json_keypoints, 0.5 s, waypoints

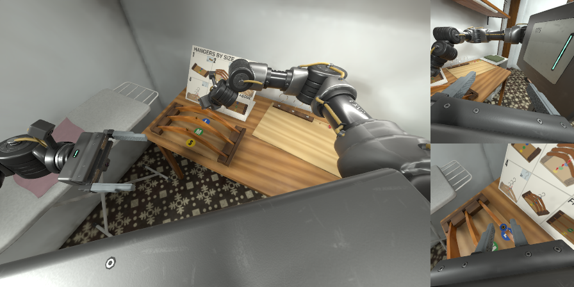R 652 -90 169, 66 24 -71, 34 -94 0, 34. L 299 131 347, -20 -97 -12, -98 21 -6, 110. Base. Camera 118 -15 644, 52 -12 -84, -22 -97 0
{"right": {"points": [572.7, -118.6, 253.8, 643.3, -64.3, 169.0, 661.7, -114.8, 169.0]}, "left": {"points": [324.0, 247.6, 361.5, 236.0, 144.9, 342.8, 362.8, 117.2, 350.7]}, "base": [0.0, 0.0, 0.000]}

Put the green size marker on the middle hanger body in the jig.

{"right": {"points": [543.5, -179.6, 264.9, 619.4, -132.6, 180.3, 632.0, -185.0, 179.6]}, "left": {"points": [323.7, 247.3, 361.6, 235.8, 144.6, 342.9, 362.6, 117.0, 350.8]}}
